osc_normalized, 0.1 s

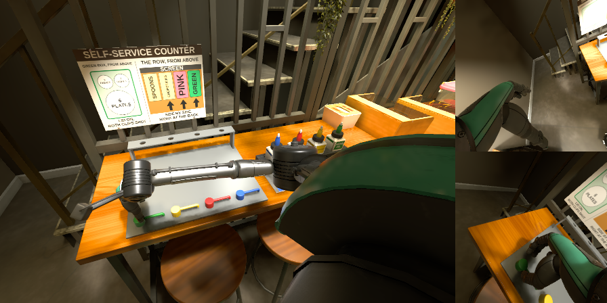R 486 -123 58, 0 -1 -100, 100 -4 0, 38, tips 14 21 124, 24 73 125, 6 73 125, -9 40 66, -21 39 60. L 325 375 537, 0 0 -100, -100 0 0, 96, tips 15 12 123, 21 -106 124, 4 -106 125, -13 -107 122, -28 -104 102. Base. Head -45 36. Camera 67 -62 522, 57 -57 -59, -71 -71 1

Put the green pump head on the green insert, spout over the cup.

[0.000, 0.001, -0.029, 0.005, 0.005, 0.007, 0.22, 0.000, 0.000, 0.000, 0.000, 0.000, 0.000, 0.000, 0.000, 0.000, 0.000, 0.000, 0.000, 0.000, 0.000, 0.000, 0.000, 0.000, 0.000, 0.000, 0.000, 0.000, -1.00, 0.000, 0.000, 0.000, 0.000, 0.000, 0.000, 0.000, 0.000, 0.000, 0.000, 0.000, 0.000, 0.000, 0.000, 0.000, 0.000, 0.000, 0.000, 0.000, 0.000]
